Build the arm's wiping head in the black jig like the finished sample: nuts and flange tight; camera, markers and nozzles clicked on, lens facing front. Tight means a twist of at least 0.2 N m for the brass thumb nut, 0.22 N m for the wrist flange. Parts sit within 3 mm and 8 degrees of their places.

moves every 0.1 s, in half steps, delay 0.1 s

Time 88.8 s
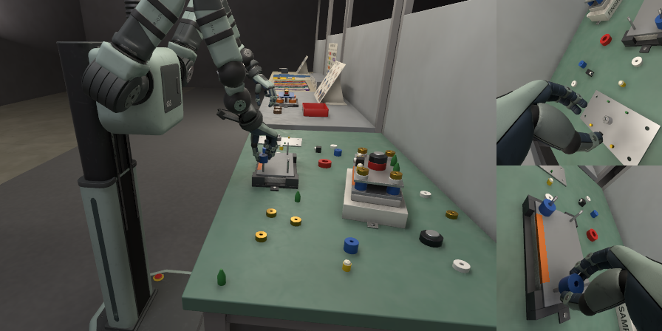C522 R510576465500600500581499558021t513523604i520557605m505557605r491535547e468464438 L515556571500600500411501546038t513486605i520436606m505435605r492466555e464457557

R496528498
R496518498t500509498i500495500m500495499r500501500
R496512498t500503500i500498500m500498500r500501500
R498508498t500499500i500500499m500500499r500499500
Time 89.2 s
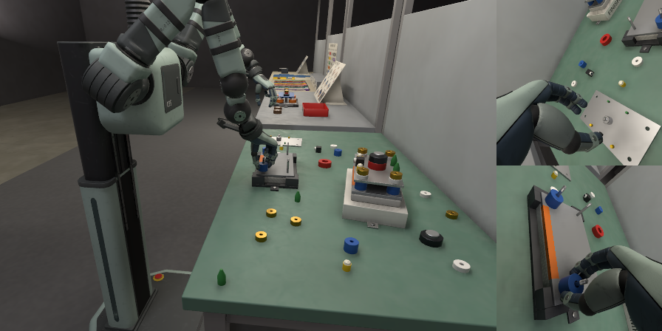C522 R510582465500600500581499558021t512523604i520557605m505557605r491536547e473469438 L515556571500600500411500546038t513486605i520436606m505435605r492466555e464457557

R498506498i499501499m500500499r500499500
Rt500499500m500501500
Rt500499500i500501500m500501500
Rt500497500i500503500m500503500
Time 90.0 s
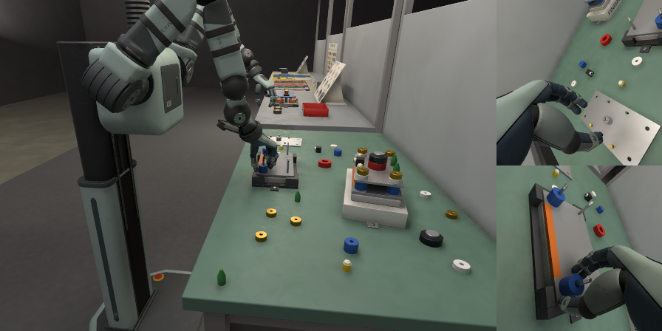C522 R509583465500600500581500558037t512515604i520565605m505564605r491534550e474469438 L515556571500600500411500546038t513486605i520436606m505435605r492466555e464457557

R498482498i500499500r500500505
R498448498
R507434481t501499500i500501500m500501500
R523446450500502500500
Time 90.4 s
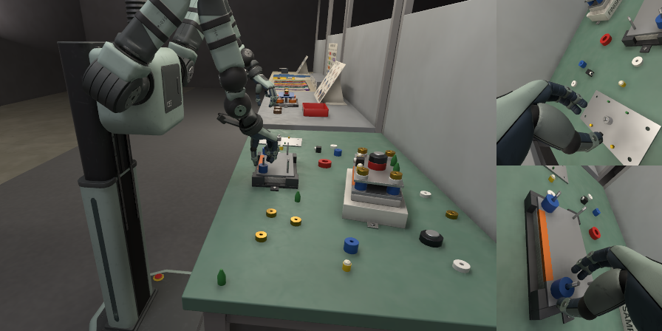C522 R510576465501600500581499558038t512514604i520564605m505565605r491534555e470466438 L515556571500600500411500546038t513486605i520436606m505435605r492466555e464457557

R539470421500504500500
R547492404500504500500t500499500
R549508400500504500500
R549514400500504500500
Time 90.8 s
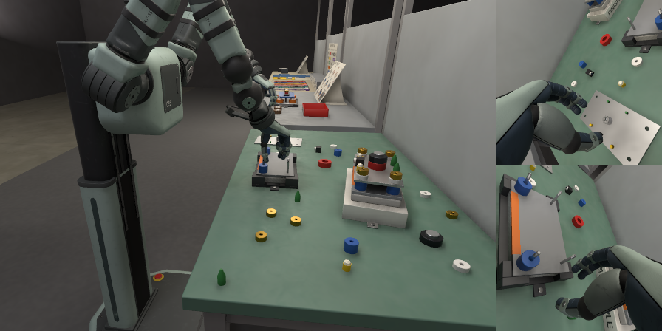C522 R518571449500600500583500556040t513513604i520566605m505566605r491534555e466462426 L515556571500600500411500546038t513486605i520436606m505435605r492466555e465457557

R547516400500504500500
R547516402500506500500
R547516402
R549516402500504498500
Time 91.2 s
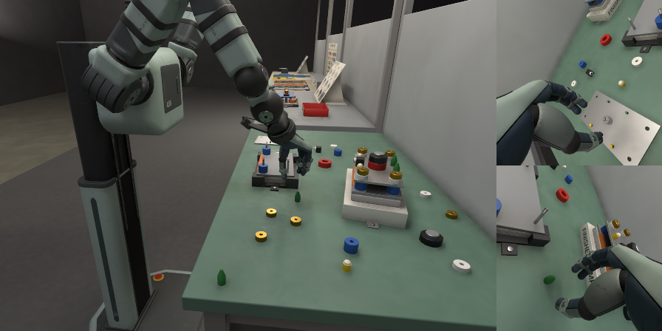C522 R528574428500600500585500553040t513513604i520566605m505566605r491534555e470468412 L515556571500600500411501546038t513486605i520436606m505435605r492466555e464457557

R549518400500504498500
R549518400500506500500
R549518402500506500500
R549518404
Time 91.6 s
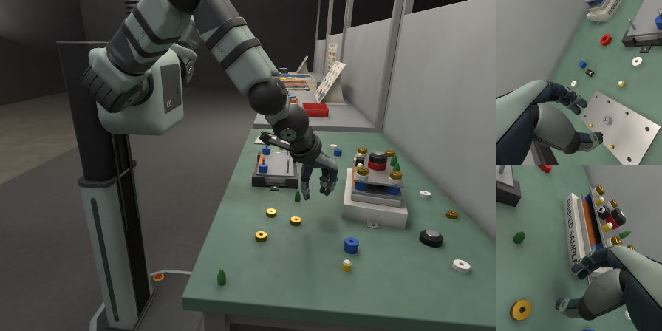C522 R538577407500600501586500551040t513513604i520566605m505566605r491534555e473476401 L515556571500600500411500546038t513486605i520436606m505435605r492466555e464457557

R546520407500504498500
R544522411500506498500
R535524427
R523526452500504500500
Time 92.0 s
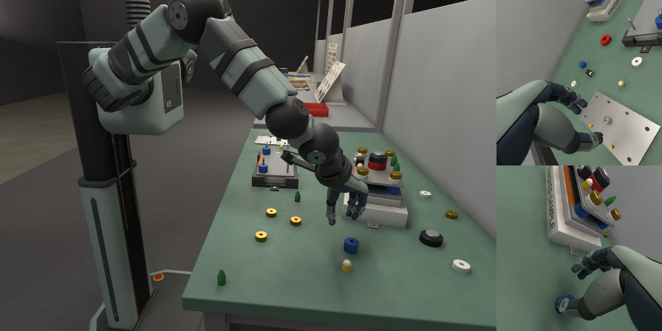C522 R548582388500600501588499548040t513513604i520566605m505566605r491534555e476489392 L515556571500600500411500546038t513486605i520436606m505435605r492466555e464457557

R510522477500504500500
R504510494
R500502500
hold
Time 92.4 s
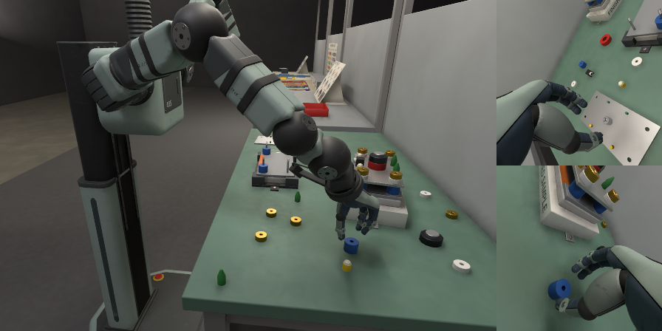C522 R550585383500600501589500546040t513513604i520566605m505566605r491534555e477496389 L515556571500600500411500546038t513486605i520436606m505435605r492466555e464457557

hold
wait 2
R498500502
hold
R498500502
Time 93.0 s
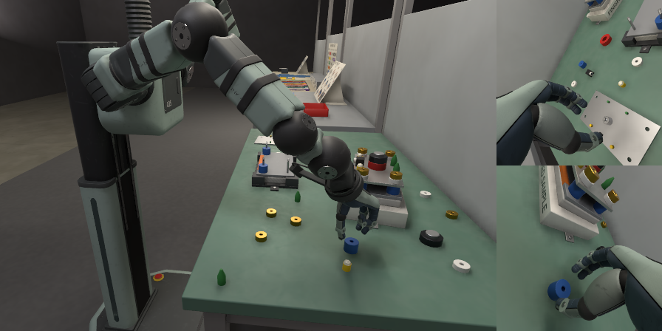C522 R550585383500600501589500546040t513513604i520566605m505566605r491534555e477496389 L515556571500600500411500546038t513486605i520436606m505435605r492466555e464457557

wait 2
R498510500
R498520498
R498528498
R500528498t500502500i500498500m500499500
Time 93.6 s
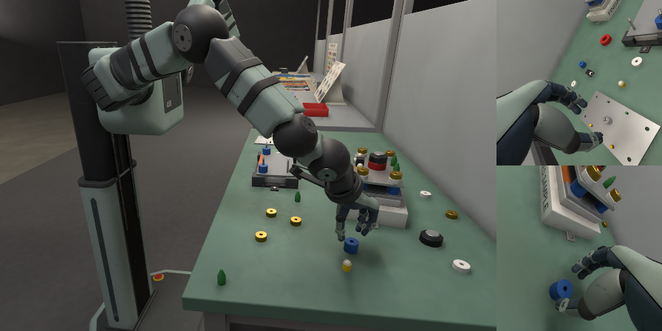C522 R550587383500600501589500546040t513513604i520566605m505566605r491534555e478497389 L515556571500600500411500546038t513486605i520436606m505435605r492466555e464457557

R498524500t500505500i500494500m500495500
R498516500t500509500i500491500m500492500
Rt500505500i500495500
R498504502t500504500i500494500m500495500
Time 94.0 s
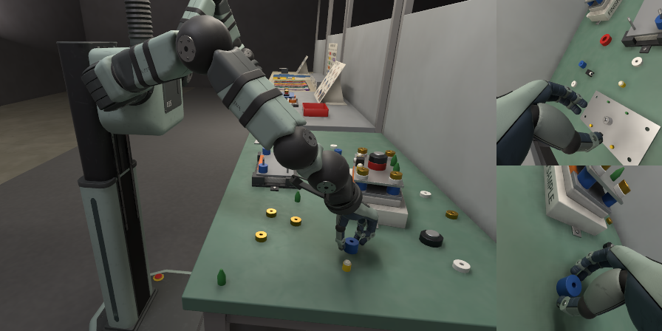C522 R551591383500600501589500546032t513517604i520561605m505562605r491534555e479500388 L515556571500600500411500546038t513486605i520436606m505435605r492466555e464457557

Rt500503500m500496500
Rt500504500
R498500500t500502500m500499500
Rt500508498i499496499m500497499r500500499
R496496502t501513496i499494498m500495498r500500497
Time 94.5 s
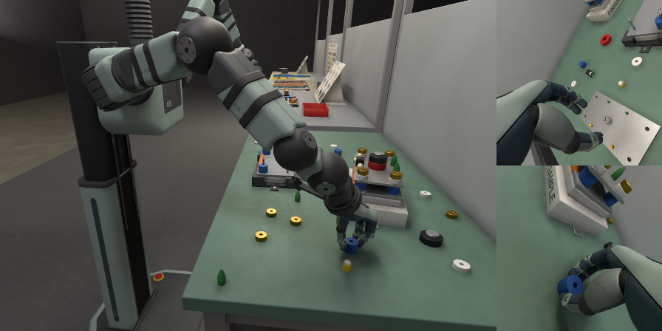C522 R551592383500600501589500546023t513520605i520556606m505557605r491534555e479501388 L515556571500600500411500546038t513486605i520436606m505435605r492466555e464457557

R493474513t501513496i499493498m500494498
R488452531t501514496i499491497m500492497
R480446562i499491498r500500498
R472454584r500500498
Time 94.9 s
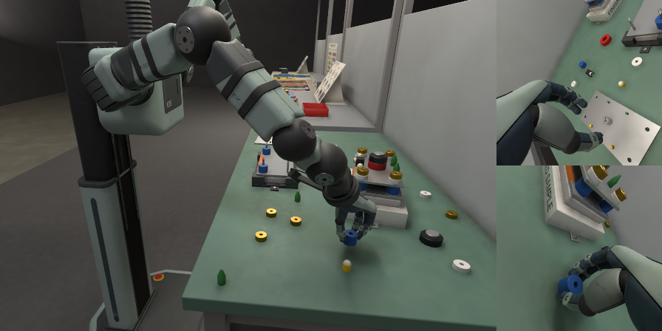C522 R550587386500600501589499546021t513522604i520555605m505556605r491534553e478495390 L515556570500600500411500546038t513486605i520436606m505435605r492466555e464457557

R469464598r500500498
R467470601
R467474601t501513497i498493498r500500498
R467476601
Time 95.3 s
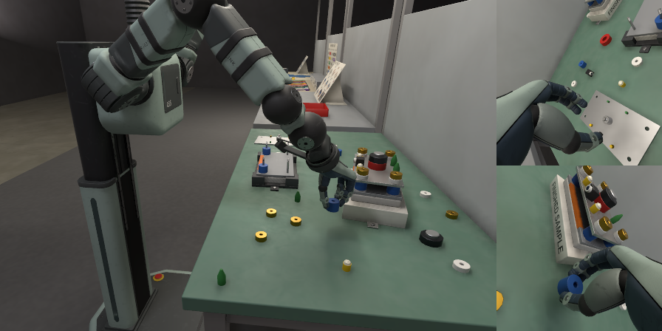C522 R544578405501600500589499546021t513522604i521555606m505556605r491534550e476481400 L515556571500600500411500546038t513486605i520436606m505435605r492466555e464457557

R467476601t501512497m500494498r500501498
R467476601t501512497r500501498
R467476601t501511497i499494498
R467476601m500495498r500501499
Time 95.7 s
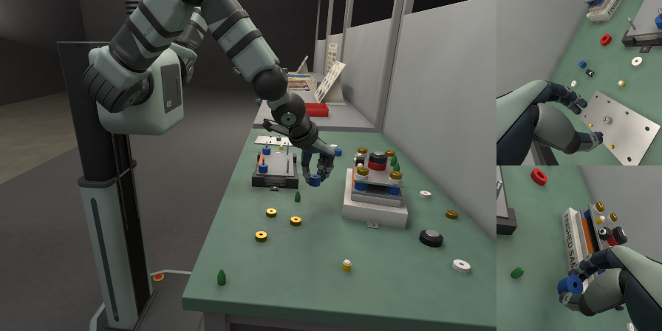C522 R538573427500600500589499546021t513522604i520555606m505556605r491535548e473471412 L515556571500600500411500546038t513486605i520436606m505435605r492466555e464457557

R467478601r500501499
R467478601t501512497
R469482596500500500500t501514497i499493498m500494498
R472488586
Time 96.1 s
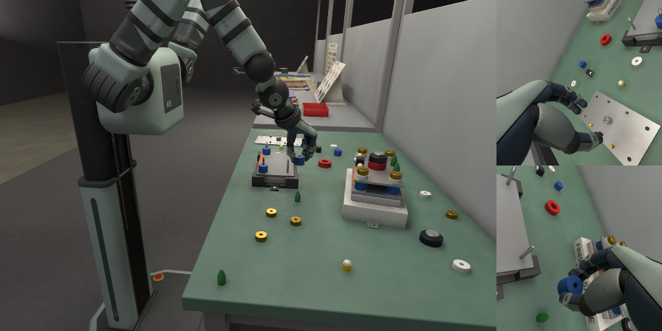C522 R532568448500600500589499546021t513521604i520555605m505555605r491536547e470465426 L515556571500600500411500546038t513486605i520436606m505435605r492466555e464457557

R479500566
R485510541
R491512517t501513496
R496506502t501512497i499494498
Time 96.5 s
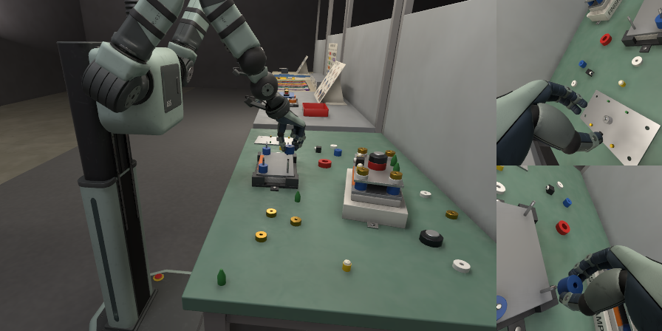C522 R528567463500600500589500546021t513522605i520555605m505556605r491536547e467463436 L515556571500600500411501546038t513486605i520436606m505435605r492466555e464457557

Rt501511497m499495498
hold
hold
Rt501513497
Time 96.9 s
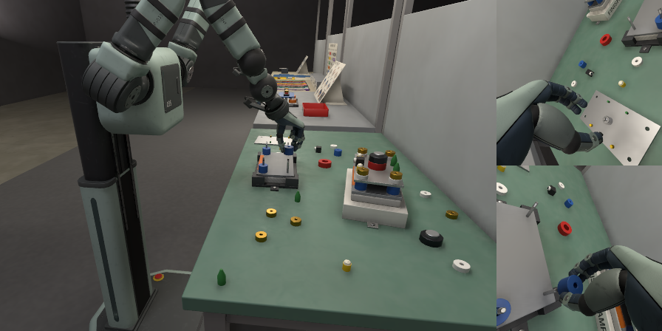C522 R528568463500600500589500546021t513521604i520555605m505555605r491536547e468464437 L515556571500600500411500546038t513486605i520436606m505435605r492466555e464457557

Rt501514496i499493498m500494498
R498502496
hold
Rt501514496
